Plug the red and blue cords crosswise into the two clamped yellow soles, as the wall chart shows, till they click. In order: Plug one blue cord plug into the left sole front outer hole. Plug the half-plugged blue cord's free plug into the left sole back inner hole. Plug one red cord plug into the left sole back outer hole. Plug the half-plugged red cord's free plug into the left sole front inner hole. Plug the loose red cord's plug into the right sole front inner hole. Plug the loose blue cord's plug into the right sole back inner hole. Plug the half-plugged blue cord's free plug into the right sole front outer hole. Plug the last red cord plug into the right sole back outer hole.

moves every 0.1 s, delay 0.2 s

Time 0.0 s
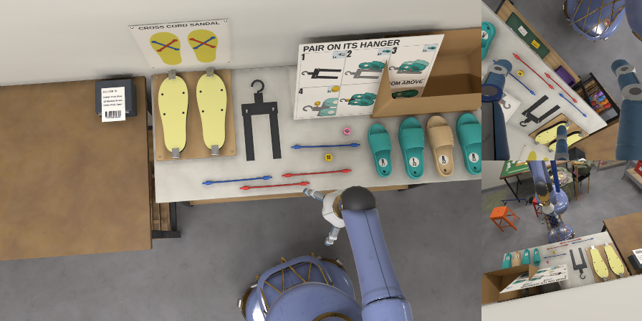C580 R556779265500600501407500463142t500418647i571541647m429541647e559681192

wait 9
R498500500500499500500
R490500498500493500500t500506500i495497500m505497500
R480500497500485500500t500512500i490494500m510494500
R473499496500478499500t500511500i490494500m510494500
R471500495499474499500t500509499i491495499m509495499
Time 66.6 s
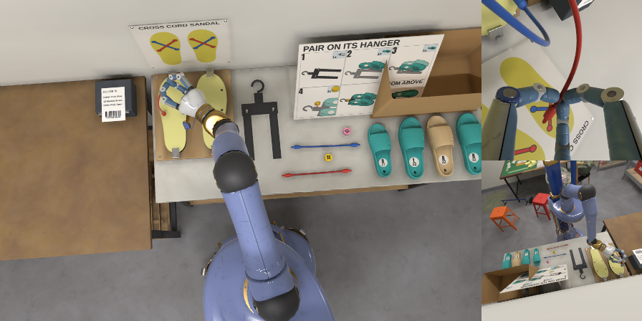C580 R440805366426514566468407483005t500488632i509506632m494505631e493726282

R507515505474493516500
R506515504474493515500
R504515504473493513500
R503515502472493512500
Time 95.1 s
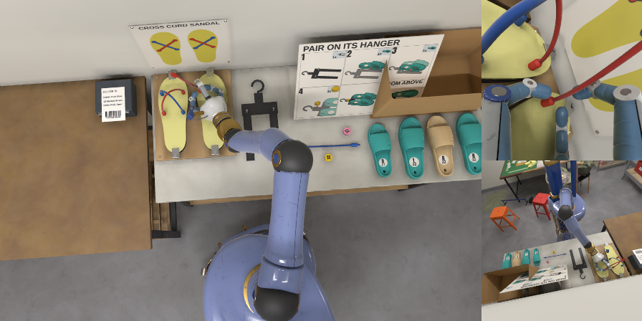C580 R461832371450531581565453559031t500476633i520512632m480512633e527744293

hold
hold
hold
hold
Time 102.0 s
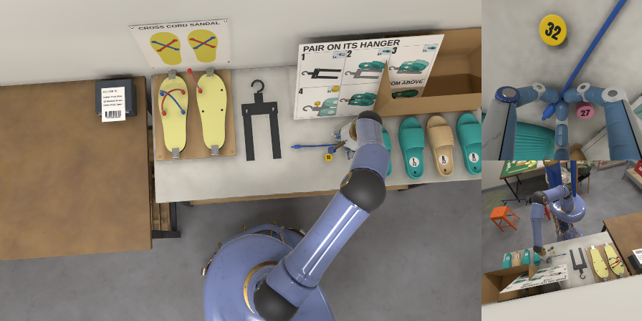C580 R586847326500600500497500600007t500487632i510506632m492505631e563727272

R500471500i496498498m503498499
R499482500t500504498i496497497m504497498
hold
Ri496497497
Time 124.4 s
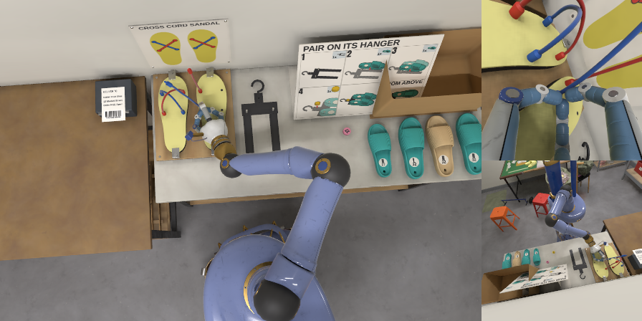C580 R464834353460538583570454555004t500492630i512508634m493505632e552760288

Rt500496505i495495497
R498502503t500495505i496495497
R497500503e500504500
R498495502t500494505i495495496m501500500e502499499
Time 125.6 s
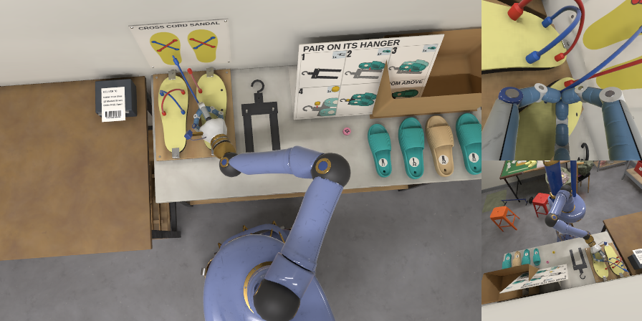C580 R464833354460538583570454555004t500489633i508504632m492505633e552760288

hold
R499499502t500491502i505503500m495503500
Rt500483502i509506500m490505500
R498498502t500479502i511507500m488506500
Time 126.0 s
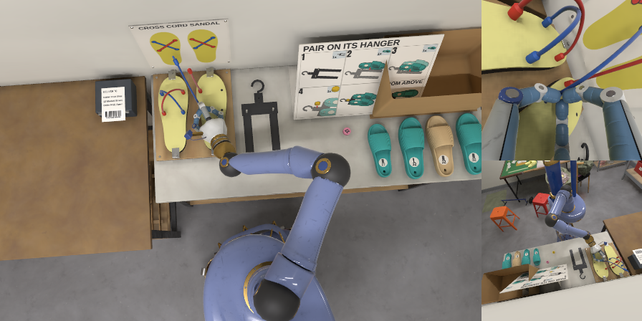C580 R464833354460538583570454555005t500489633i509505633m492505633e553760288

R499498501t500490498
Rt500500497
Rt500505498
hold
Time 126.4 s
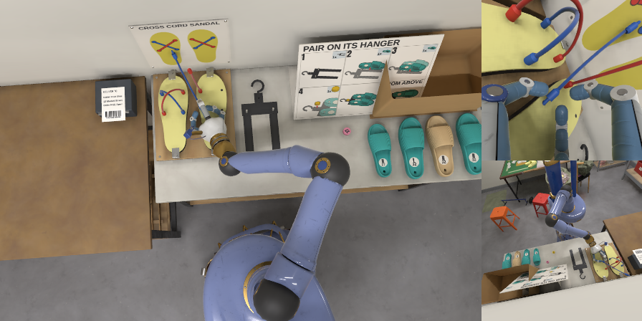C580 R464833354460538583570454555033t500470635i519511633m481511632e552760288

hold
Rt500501500
hold
hold
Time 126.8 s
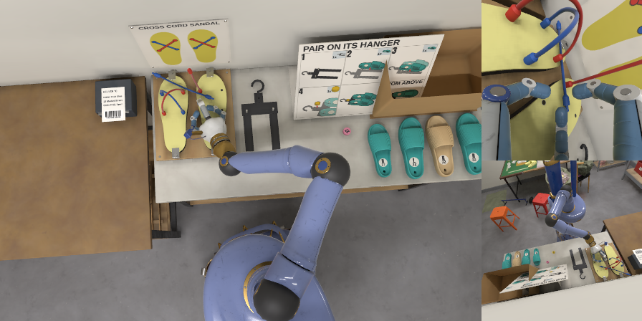C580 R464833354460538583570454555032t500475633i521512633m479512633e552760288

hold
hold
hold
hold
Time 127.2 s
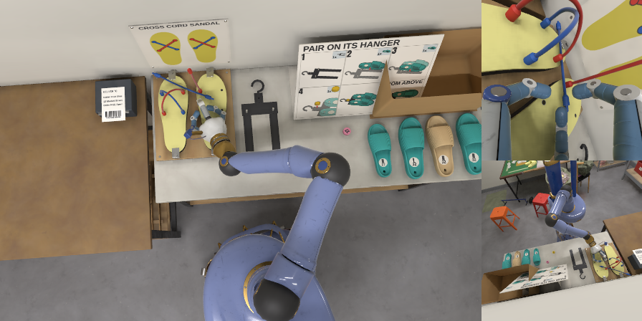C580 R464833354460538583570454555032t500476633i521512633m479512633e552760288

hold
hold
hold
hold
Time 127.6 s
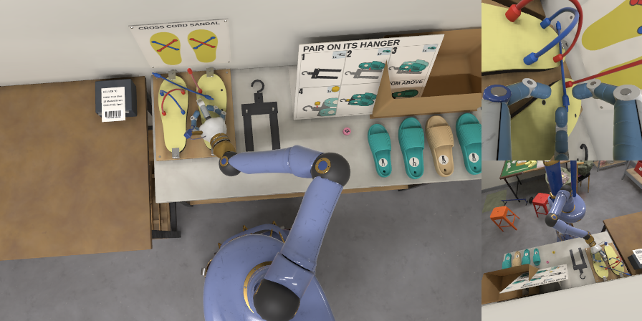C580 R464833354460538583570454555032t500476633i521512633m479512633e552760288

hold
hold
hold
hold
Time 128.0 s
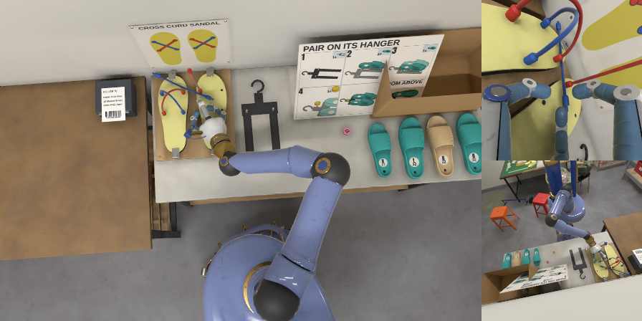C580 R464833354460538583570454555032t500476633i521512633m479512633e552760288

hold
hold
hold
hold
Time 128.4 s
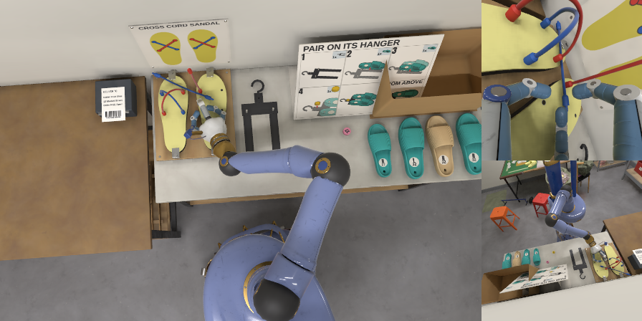C580 R464833354460538583570454555032t500476633i521512633m479512633e552760288

hold
hold
hold
hold
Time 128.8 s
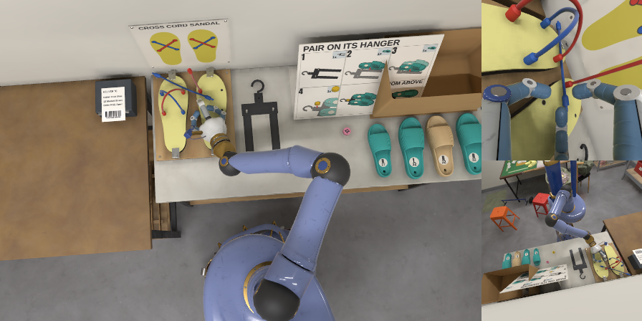C580 R464833354460538583570454555032t500476633i521512633m479512633e552760288

hold
hold
hold
hold
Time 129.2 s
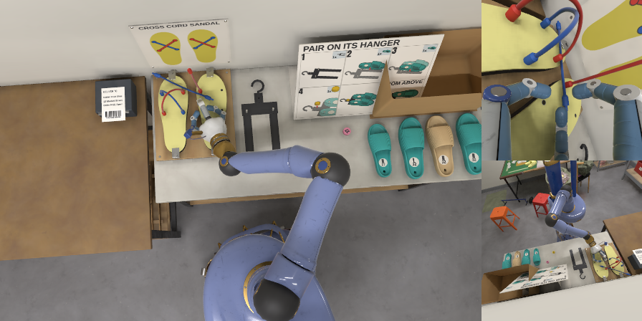C580 R464833354460538583570454555032t500476633i521512633m479512633e552760288

hold
hold
hold
hold
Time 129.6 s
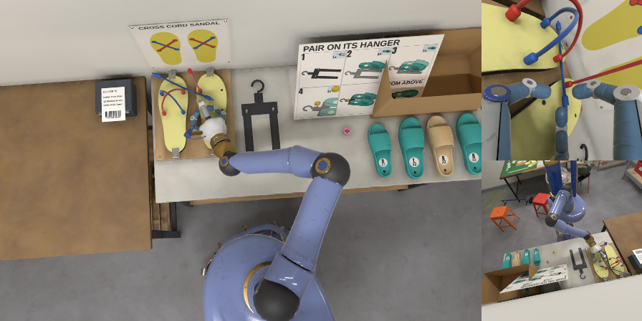C580 R464833354460538583570454555032t500476633i521512633m479512633e552760288

hold
hold
hold
hold
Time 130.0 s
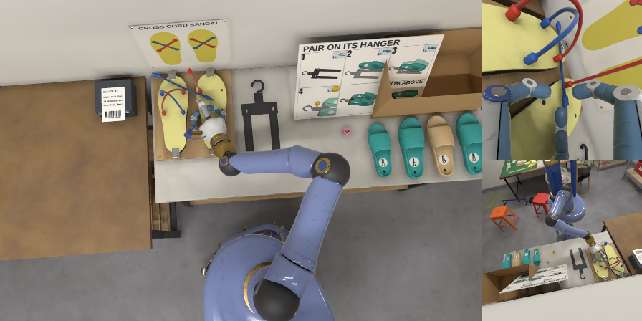C580 R464833354460538583570454555032t500476633i521512633m479512633e552760288

hold
hold
hold
hold
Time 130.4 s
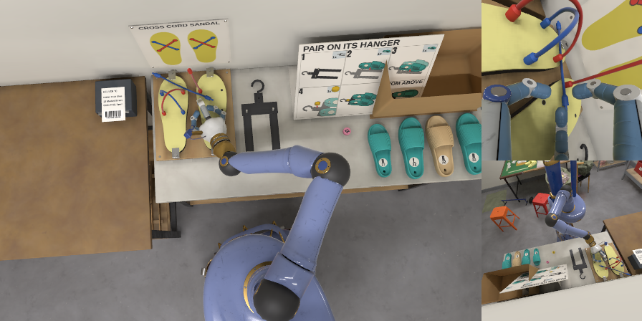C580 R464833354460538583570454555032t500476633i521512633m479512633e552760288

hold
hold
hold
hold
